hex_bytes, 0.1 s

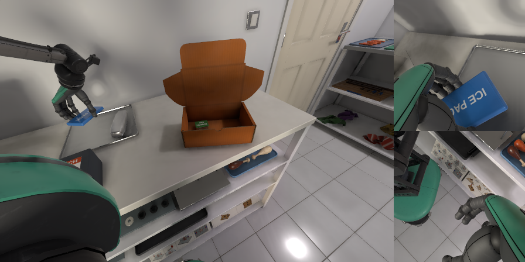R 395 379 -2, 7 88 -47, -67 39 64, 60, tips 15 9 124, 24 85 125, 6 85 125, -9 41 66, -22 39 59. L -461 276 464, 1 100 -1, 99 -1 -15, 65, tips 15 -7 124, 21 -86 125, 4 -88 125, -13 -87 122, -28 -84 109. Base. Head 32 33. Camera 1275, -5 65 76, 100 8 0

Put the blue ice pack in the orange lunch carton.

8008008008008008005F28008008008008008008008008008008008008008008008198557E080680A8F97A1800800800800800800800800800800800800800800800800800800800800
